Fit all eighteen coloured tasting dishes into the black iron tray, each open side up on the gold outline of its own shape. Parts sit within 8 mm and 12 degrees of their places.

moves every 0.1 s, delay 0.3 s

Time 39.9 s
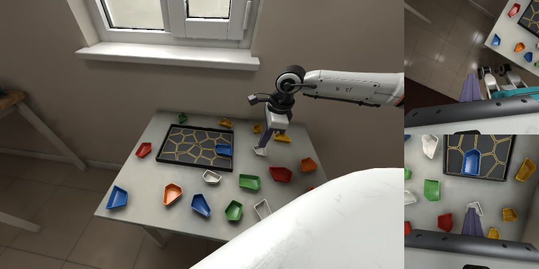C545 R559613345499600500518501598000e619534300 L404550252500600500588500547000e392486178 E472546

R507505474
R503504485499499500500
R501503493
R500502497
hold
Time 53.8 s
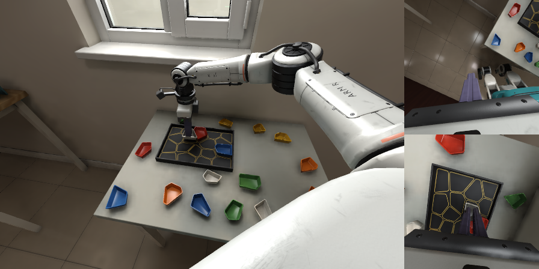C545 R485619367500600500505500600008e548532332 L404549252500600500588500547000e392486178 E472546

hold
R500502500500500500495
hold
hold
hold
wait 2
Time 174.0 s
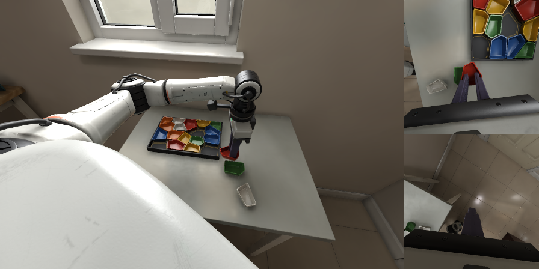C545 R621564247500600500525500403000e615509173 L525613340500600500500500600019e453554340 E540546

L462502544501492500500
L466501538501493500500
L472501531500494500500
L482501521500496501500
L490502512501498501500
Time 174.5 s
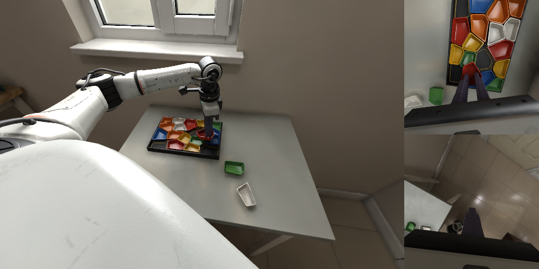C545 R621564247500600500525500403000e615509173 L503614365500600500483500599019e434551339 E540546

L495501505
hold
hold
hold
hold
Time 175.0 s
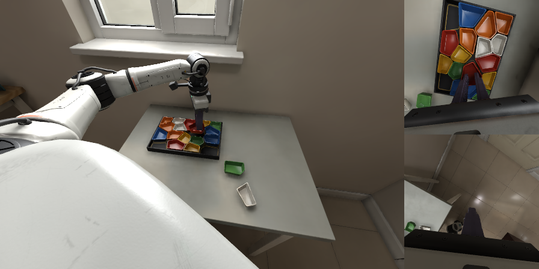C545 R621564247500600500525500403000e615509173 L495614373500600500478500598019e429550338 E540546

L501507500
L501514501
L501517501
L500515500500501500500
L500511500
L500508500
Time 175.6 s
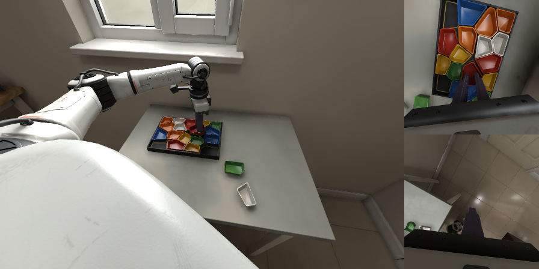C545 R621564247500600500525500403000e615509173 L496618373500600500479500598019e429551338 E540546

hold
hold
L500501500500500500491
L500501500500500500491
L500501500500500500491
L500501501500500500490
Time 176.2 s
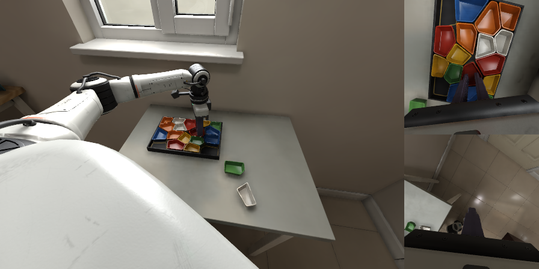C545 R621564247500600500525500403000e615509173 L496623373500600500479500598019e430553338 E540546

hold
hold
hold
hold
hold
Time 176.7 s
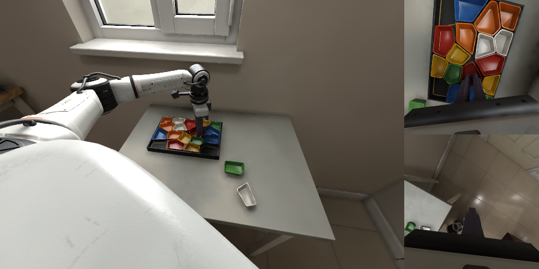C545 R621564247500600500525500403000e615509173 L496623373500600500479500598010e430553338 E540546

hold
L500487500
L501476498
L506478491500502500500
L512485482500504500500
L521491470500506500500
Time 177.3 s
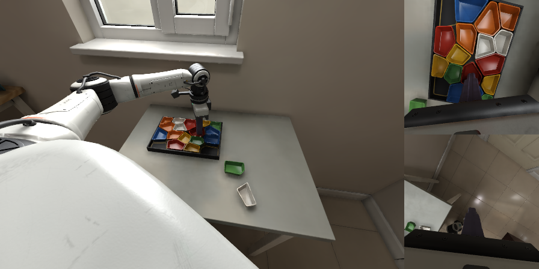C545 R621564247500600500525500403000e615509173 L496621373500600500480500598000e430552338 E540546

L529495461499508500500
L534498455499510500500
L535499452500511500500
L536501450500512500500
L535502451499511500500
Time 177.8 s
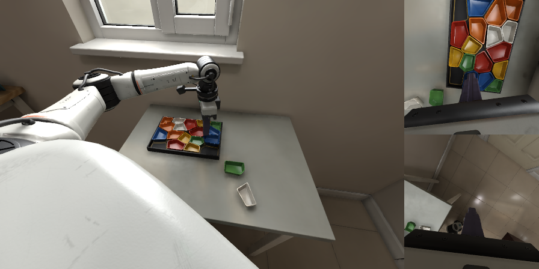C545 R621564247500600500525500403000e615509173 L505613361500600500488500599000e433551339 E540546

L530504458499509500500
L525505466500508500500
L516505477500505500500
L509504488499502499500
L504503495499501499500
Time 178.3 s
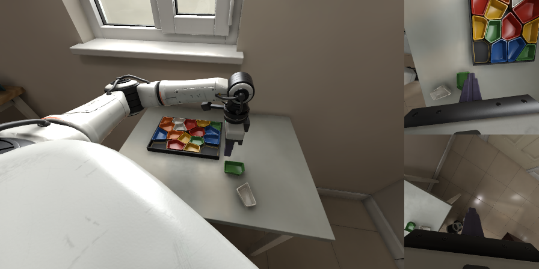C545 R621564247500600500525500403000e615509173 L524614335500600500509500600000e450556340 E540546

L502502498500501500500
hold
hold
hold
hold
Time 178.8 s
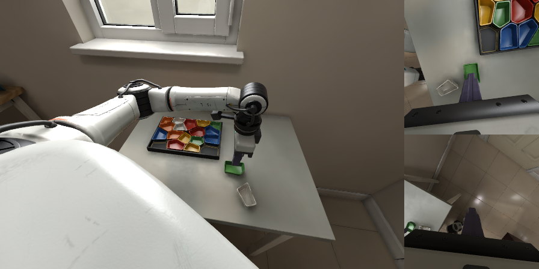C545 R621564247500600500525500403000e615509173 L529616328500600500515500599000e456557339 E540546

hold
L500507500
L499513500500499500500
L499516500
L499515501
L500511500
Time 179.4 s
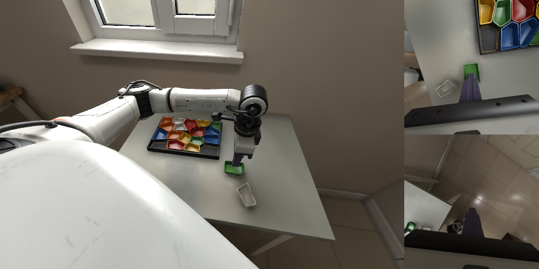C545 R621564247500600500525500403000e615509173 L529618328500600500514500599000e456558339 E540546

L500507500
L500504500
hold
hold
hold
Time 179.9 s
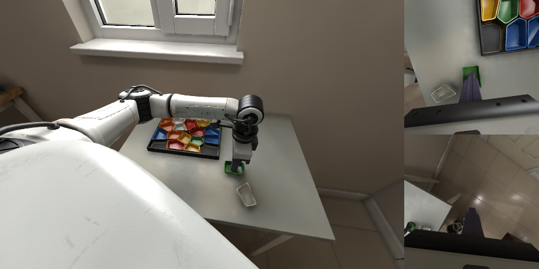C545 R621564247500600500525500403000e615509173 L529624328500600500514500599000e455561338 E540546

L500500500500500500518
hold
hold
hold
hold
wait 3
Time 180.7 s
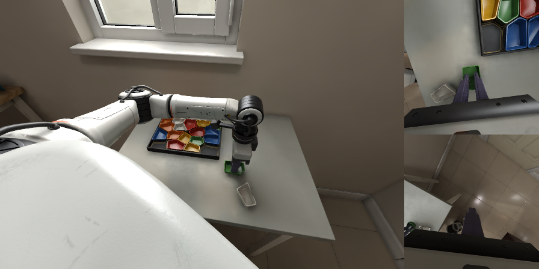C545 R621564247500600500525500403000e615509173 L529624328500600500514500599016e455561338 E540546

L500486500
L500474500500499500500
L498478502500492500500
L496489504500484500500
L494495506500474500500
L492496508500465500500
L490497509500460500500
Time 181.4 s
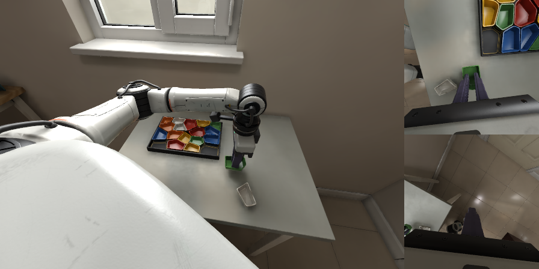C545 R621564247500600500525500403000e615509173 L528616328500600500505500600016e455558339 E540546

L489497510500457500500
L489497510500456500500
L489498510500456500500e488499500
L489499510500455500500
L489498511500455500500
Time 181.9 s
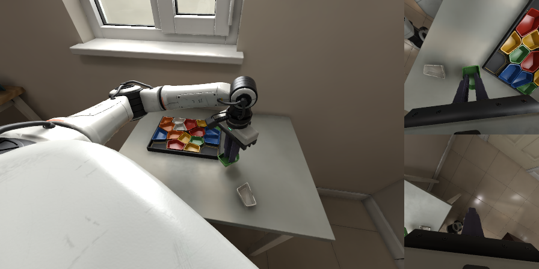C545 R621564247500600500525500403000e615509173 L523614333500600500438500578016e450558339 E540546

L489499511500456500500
L489500511500456500500
L489500510500455500500
L489500510500455501500
L489500510500456500500
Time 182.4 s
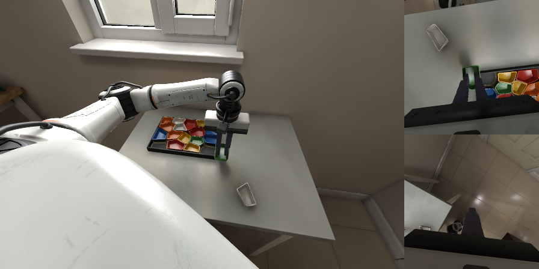C545 R621564247500600500525500403000e615509173 L517613339501600500400501505016e443559338 E540546

L489501510500456500500
L489501510500455500500
L490501510500456500500
L491501509500462500500
L492501507500470500500
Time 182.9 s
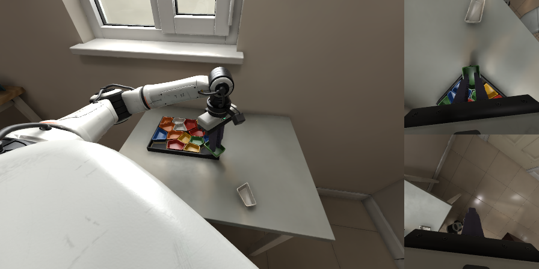C545 R621564247500600500525500403000e615509173 L511614345500600500431500427016e438561337 E540546

L495501504500480501500
L497501503500488501500
L499501501500495500500
L500500500
L500500500500500500500
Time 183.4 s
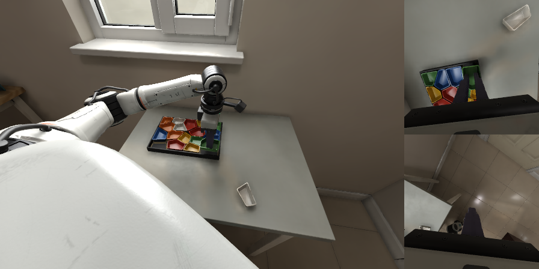C545 R621564247500600500525500403000e615509173 L507614348500600500482500402016e434562336 E540546

hold
L500501500
L501507500
L501513500
L501516500
L501515500
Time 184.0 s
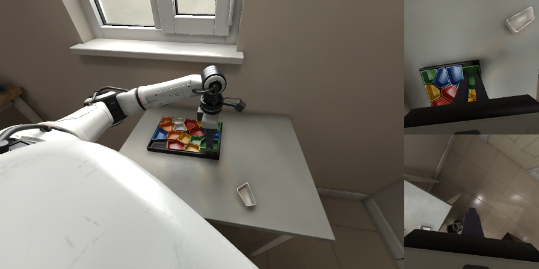C545 R621564247500600500525500403000e615509173 L507615349500600500485500401016e434562336 E540546

L500512500
L500508499
L500504500
hold
hold
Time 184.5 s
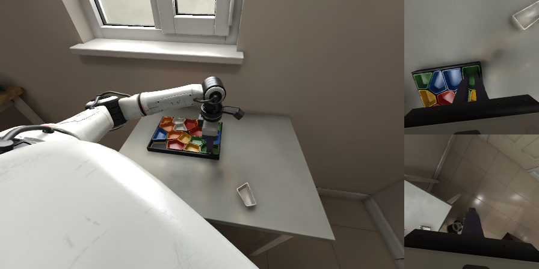C545 R621564247500600500525500403000e615509173 L507623349500600500485500401016e434564335 E540546

L500501500500499500492
L500501500500499500492
L500501500500500500492
hold
hold
L500500500500500500494
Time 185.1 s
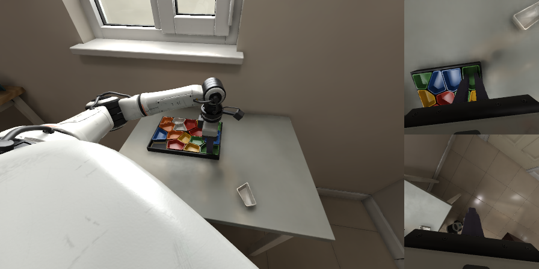C545 R621564247500600500525500403000e615509173 L507623349500600500486500401016e434565335 E540546

hold
hold
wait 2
L500487500
L501476499500501500500
L505478492500507500500
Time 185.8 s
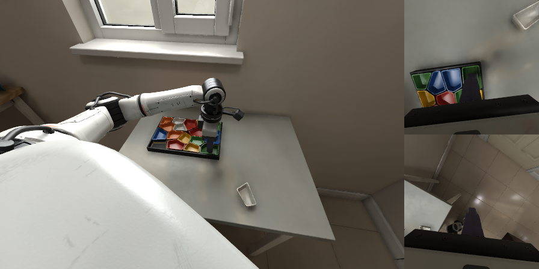C545 R621564247500600500525500403000e615509173 L507623348500600500486500401000e434565335 E540546

L511486482500514500500
L518491470500523500500
L523494461500530500500
L527497455500535500500e529501503
L530500452500538500500e533494505
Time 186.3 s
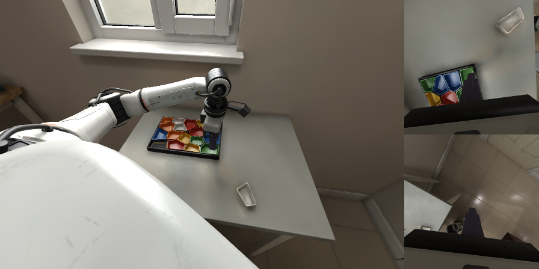C545 R621564247500600500525500403000e615509173 L511614343500600500471500404000e437563336 E540546

L530501451499539500500e537490504
L529502452499537500500e539489501
L525504458500532500500e535495498
L520505467500526500500
L514505478499517500500
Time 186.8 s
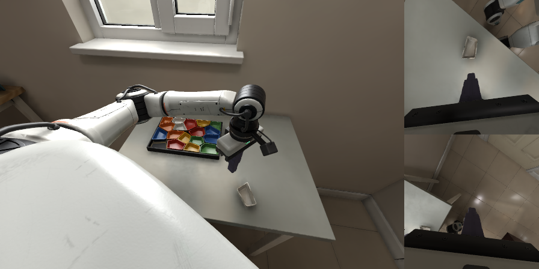C545 R621564247500600500525500403000e615509173 L526613317500600500416500446000e454561338 E540546

L508504488499509499500
L503503495499504499500
L501502498500502500500
L501501499500501500500
hold
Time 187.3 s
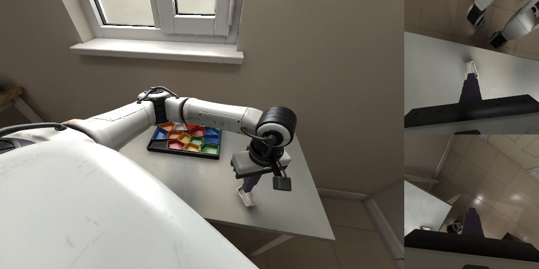C545 R621564247500600500525500403000e615509173 L535615304500600500402500480000e468560336 E540546

hold
L500506500
L501513501
L501515501
L500513501
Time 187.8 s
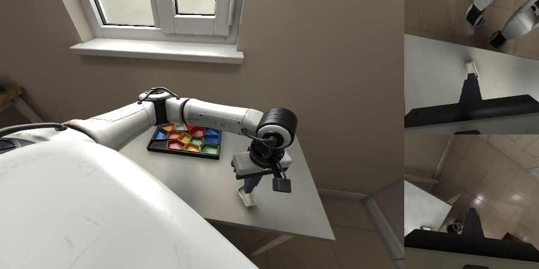C545 R621564247500600500525500403000e615509173 L535616304500600500402500481000e468561336 E540546

L500510500
L500508500
hold
hold
hold
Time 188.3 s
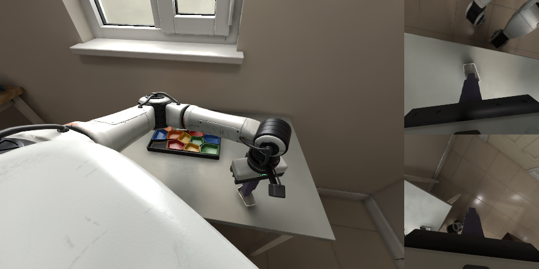C545 R621564247500600500525500403000e615509173 L535623304500600500402500481000e467563335 E540546

L500500500499500500510
hold
L500500500500500500500
hold
hold
hold
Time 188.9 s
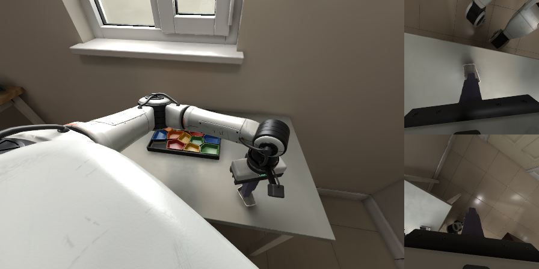C545 R621564247500600500525500403000e615509173 L535623304500600499402500481000e467564335 E540546

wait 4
L500486500
L499474501500501500500
L493478507500506500500
L484488515500512500500
L473493525500520500500
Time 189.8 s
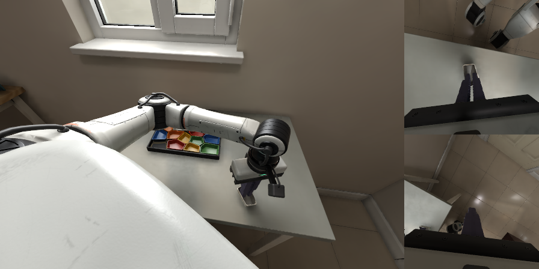C545 R621564247500600500525500403000e615509173 L535621304500600500402500481008e467563335 E540546

L465495532500527500500
L458496536500531500500
L454497537500533501500
L452498536500535501500
L451498535500535500500
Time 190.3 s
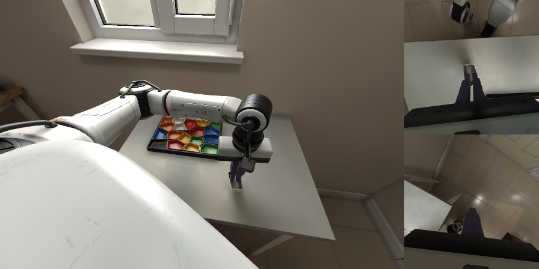C545 R621564247500600500525500403000e615509173 L524614314500600500401501511008e454557339 E540546

L450499534500535500500
L448500533500535501500
L448500531500535501500
L447500530500536500500
L446501528501536500500
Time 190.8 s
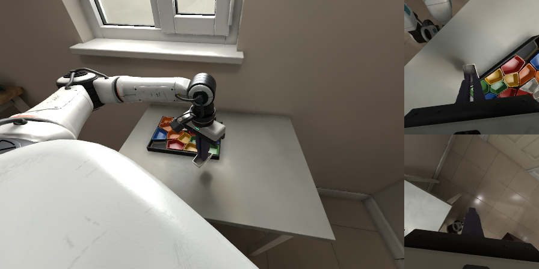C545 R621564247500600500525500403000e615509173 L497612334500600500428501569008e422548336 E540546

L447502526501534500500
L453502521500529501500
L462501516500524501500
L475502511500517500500
L485502506500510500500
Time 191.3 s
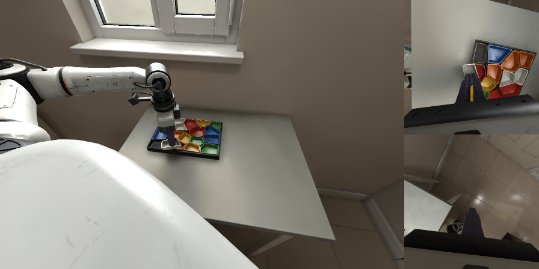C545 R621564247500600500525500403000e615509173 L467613350500600500486500599008e398538322 E540546

L493501503
hold
hold
hold
hold
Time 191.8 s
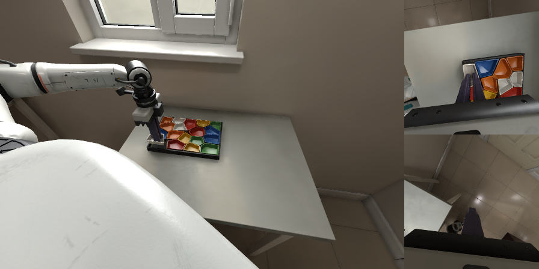C545 R621564247500600500525500403000e615509173 L454614355500600500513500599008e392533316 E540546

L501507500
L501514500500499500500
L501517500
L500515500500499500500
L500511500
L500508500
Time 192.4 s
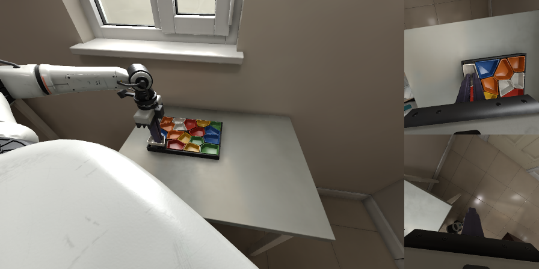C545 R621564247500600500525500403000e615509173 L455617355500600500513500599008e392534317 E540546

L500504500
hold
hold
L500502500500500500495
hold
